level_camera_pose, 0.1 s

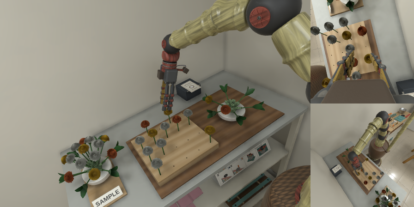R -70 560 754, -29 94 -17, -31 7 95, 55. Base. Camera 761, -12 59 80, 98 20 0
R483640438471594483469507595055 B500500500

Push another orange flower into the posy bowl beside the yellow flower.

R472642435456588485472502596055
